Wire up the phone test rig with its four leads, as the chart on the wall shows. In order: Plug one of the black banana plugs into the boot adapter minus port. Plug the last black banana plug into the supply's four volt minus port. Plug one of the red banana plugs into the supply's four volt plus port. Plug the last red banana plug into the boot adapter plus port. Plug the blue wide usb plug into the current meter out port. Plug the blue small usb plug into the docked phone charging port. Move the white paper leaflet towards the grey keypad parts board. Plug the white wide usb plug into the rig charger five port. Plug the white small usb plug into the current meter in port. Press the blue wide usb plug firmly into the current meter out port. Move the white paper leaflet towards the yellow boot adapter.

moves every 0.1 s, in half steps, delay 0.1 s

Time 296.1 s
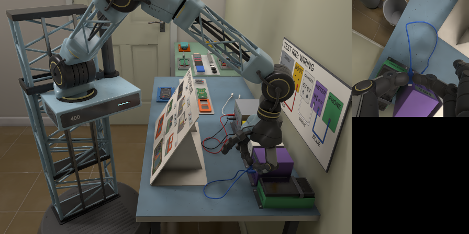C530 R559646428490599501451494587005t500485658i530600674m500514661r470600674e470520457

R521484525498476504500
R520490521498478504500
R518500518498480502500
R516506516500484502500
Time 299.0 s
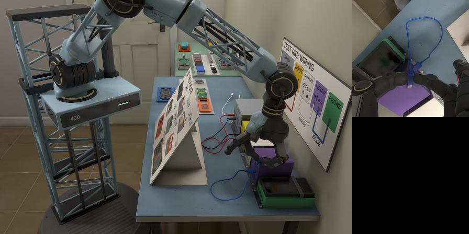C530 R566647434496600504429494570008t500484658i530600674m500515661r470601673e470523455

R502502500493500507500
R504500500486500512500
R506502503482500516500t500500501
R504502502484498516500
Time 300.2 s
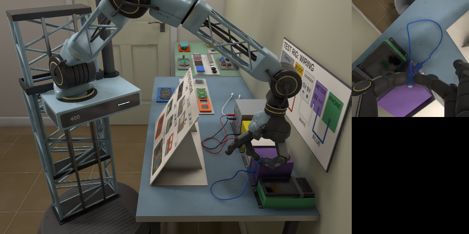C530 R567648434493600501429494571010t500483657i530600674m500516660r470601673e474523457

R500508500513502490500m500501502
R500508500511502489500
Rt500497503
hold
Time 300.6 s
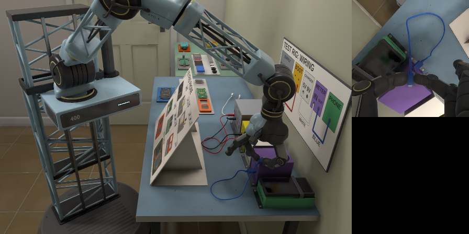C530 R567648434501600509430494571010t500483657i530600674m500516660r470601673e469523452

hold
Rm500501502
R500506502t500495503m500503502
R500504502
R500502502502500500500t500494503m500504502
R498500502
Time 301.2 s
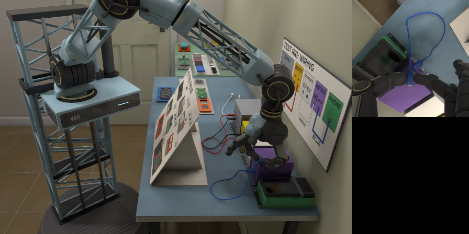C530 R567648435501600509430494571012t500482658i530600674m500517661r470601673e468523452

R498500500502498498500
R496500498502494496500m500501500
R497502496504490497500m500499499
R495504495504490497500
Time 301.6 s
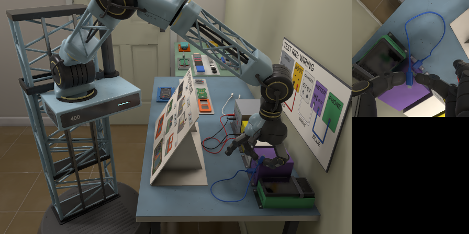C530 R567647435502599511428494569018t500479659i530600674m500520662r470601673e467523451

R496506498504492498500
R498506500502494498500t500502499i500503498m500499499r500503498
R500504500t500503498i500509495r500509495
R500506498i500516490m500499499r500514491
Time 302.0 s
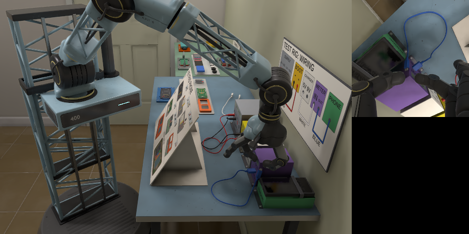C530 R566649434503599513424494565018t500478660i530602673m500519661r470603672e465524448

R500504500i500516490r500514491
Rt500502499i500511492r500510493
Rt500500499i500510491m500498500r500511491
R498500500502500500500m500495500
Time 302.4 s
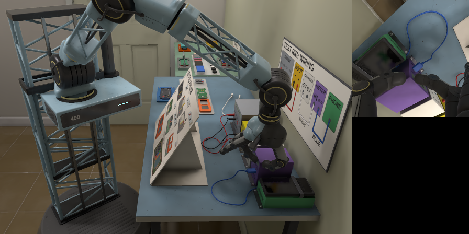C530 R566649434503599513424494565015t500479658i530618663m500518660r470618663e465524448

Rm500495500
R500500500i500503498m500495500
Rm500495500
Rm500495500
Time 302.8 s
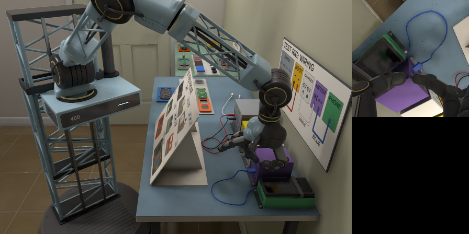C530 R566649434503599514424493565010t500479658i530625656m500513660r470624657e465525448

Rt500501500m500498499
Rt500505498i500497503m500493495r500497503
Rt500508496i500493506m500489492r500494505
Rt500509496i500491508m500487492r500493506
Ri500492507m500487492r500492506
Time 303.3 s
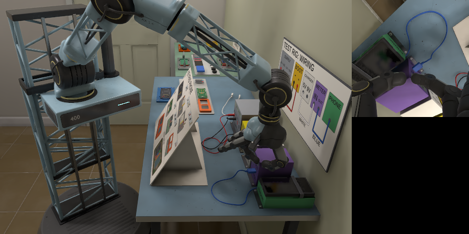C530 R566649434503599514424493565007t500481657i530623659m500511660r470622659e465525448

Rt500507497i500492506m500487493r500492506
Rt500507497i500492506r500492506
Ri500494504r500492505
Rr500492505
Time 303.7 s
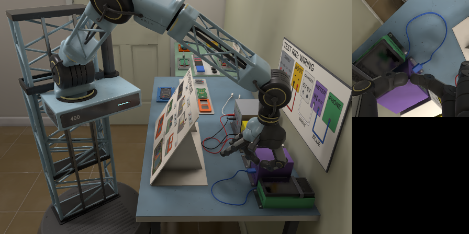C530 R566649433503599514424493565003t500483657i530610669m500509659r470613666e465525447

Rr500492505
R500498500t500503499m500494497r500498501
R491498493t500499500m500499500r500504497
R481498490500506500500m500501500
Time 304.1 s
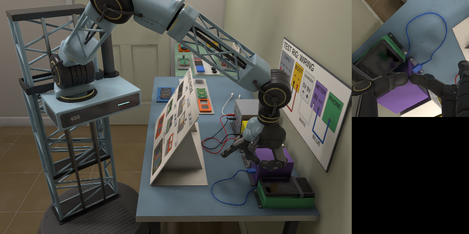C530 R566649433503599514424493565001t500484657i530608670m500508659r470604671e465525447

R473502489500516500500t500497500i500502499m500504501r500506496
R468508496502532500500t500494501i500509494m500510501r500509495
R464516502502550502500i500512491m500510501r500509494
R463520508503558504500t500497501i500507494r500510493
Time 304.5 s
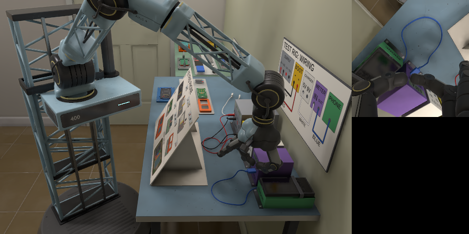C530 R561650432505599514432493573006t500482657i530612668m500511659r470612666e462522448

R467520508503554504500i500505496r500507494
R477520507504546502500i500506495r500506495
R483520506504538500500i500506495
R489520507504534502500r500504496
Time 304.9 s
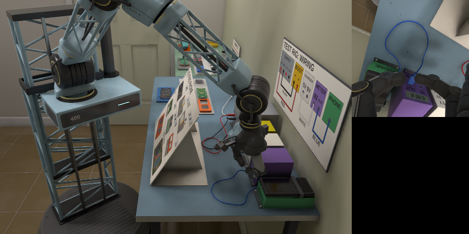C530 R555654433507599514464490593017t500479658i530621661m500518660r470622660e460517451

R491520505504534502500
R493522505502532502500i500501499e512496516
R491520505502530502500e510496515
R494514503502522500500r500504496e507498511
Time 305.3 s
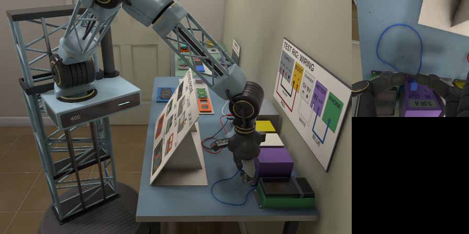C530 R553658434509599514487487598017t500479658i530624657m500519660r470622659e461517453

Re502500502
Ri500502498
hold
hold
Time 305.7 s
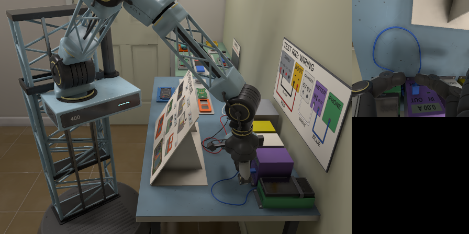C530 R552660435511598514497486599017t500479658i530623658m500519660r470622660e461516454

R486512486501504506500t500504500i500502498m500496500r500503497
R471526474503508512500t500502499i500501499m500498499r500502498
R460538463502510514500t500503499i500498502m500495498r500499501
R458540465502510514500t500502500i500502498m500499500r500503497
R459540471501510510500t500501500m500499500
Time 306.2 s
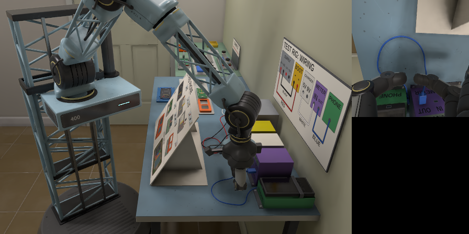C530 R547665431505599515502485599012t500481657i530622660m500516659r470621661e463519452

R466538480500508504500t500502499i500499500m500497499r500500499
R466526484500508500500t500499500i500503497m500501500r500504496
R463514486502508500500t500501499i500503497m500498499r500504497
R462506483504510500500t500500501i500503497m500501501r500503497
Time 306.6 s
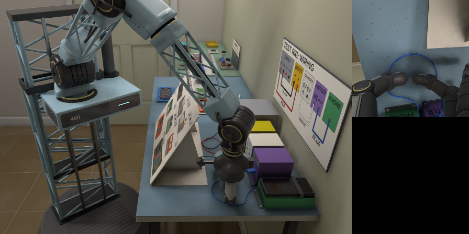C530 R540672426502599515509485598008t500482657i530618662m500514659r470618663e463522449

R460502483504510500500t500500501i500503497r500505496
R458502483504510498500i500503497r500504497
R456502483504508498500t500499502i500507494
R460504483504508500500t500498502
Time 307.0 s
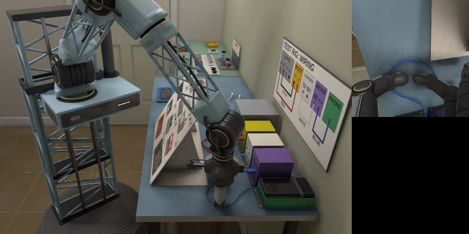C530 R532672423503599517515483597007t500484657i530617663m500514660r470624658e458520446

R460504485504508500500
R461504487t500497502
R459504487502506500500
R459504487502506500500t500496503
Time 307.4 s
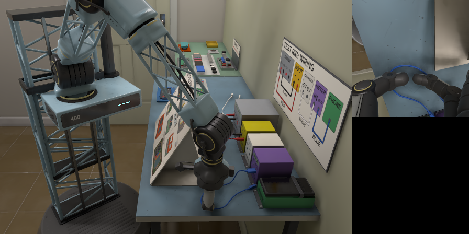C530 R526672420504598518519481596007t500485657i530623658m500515660r470624658e452519444

R459504487502506500500
R460504485504506500500
R460504485504506500500t500496503
R461504485504506500500t500495502
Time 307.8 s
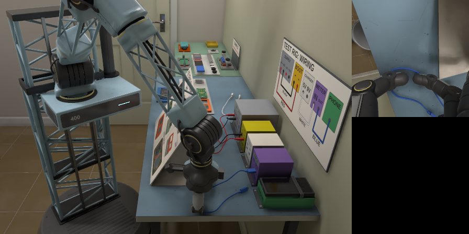C530 R518672417505598518522481596007t500484658i530624658m500515660r470623658e448517443

R463504487502506500500
R477506493
R486506496t500495503m500501501
Rt500494503
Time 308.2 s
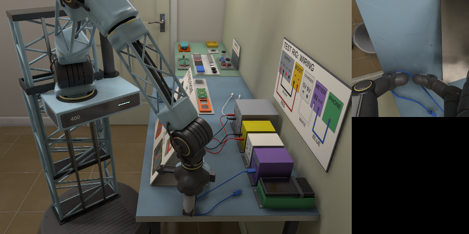C530 R513672416506598519525481595007t500484657i530624658m500515659r470623658e444516443

hold
hold
Rt500493503
hold
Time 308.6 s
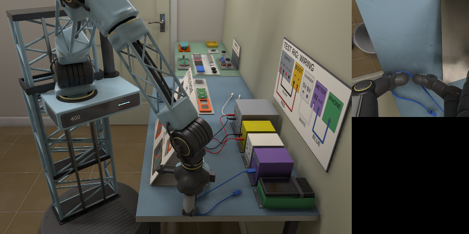C530 R513672416506598519525481595007t500484657i530624658m500515660r470623658e444516443

hold
R500494500
R512482501500500500500t500492504m500501502e507492511
R527474507498494498500e512490518
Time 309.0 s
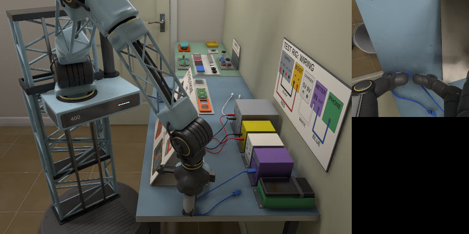C530 R513671416505598519525481595008t500484658i530624658m500515660r470623658e444516443

R547472514498488498500t500497500m500502500
R574472525497476496500t500501498m500502499
R597472532495464495500t500503498
R612480540493458493500t500503498
